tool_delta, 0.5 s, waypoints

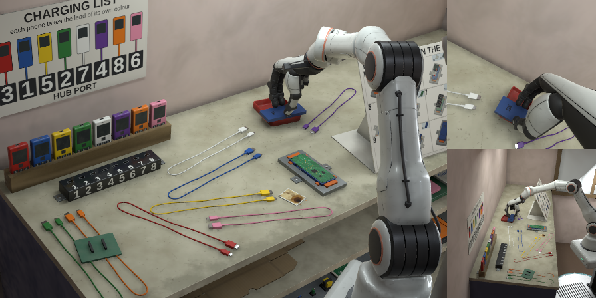R 262 1088 1815, -2 100 1, -42 -1 91, 31, tips 21 43 175, 33 93 177, 9 97 177, -14 61 80, -31 60 72. Camera 1139, 5 57 82, 100 -8 0

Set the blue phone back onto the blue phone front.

R500501492499500500485t502510498i500496499m500493498r500500500l501500500
